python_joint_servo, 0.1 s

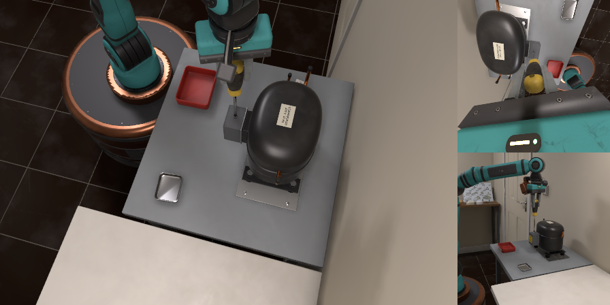R joints 13 2 77 0 101 -147, 649 -132 312, 0 0 -100, -72 -70 0, 31. Camera 876 -419 864, -24 27 -93, 79 61 -3
arm.servo_j([0.223, 0.040, 1.344, 0.005, 1.755, -2.564])
arm.gripper.move(0.031)

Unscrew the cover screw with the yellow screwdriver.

arm.servo_j([0.222, 0.039, 1.336, 0.000, 1.757, -2.342])
arm.gripper.move(0.022)
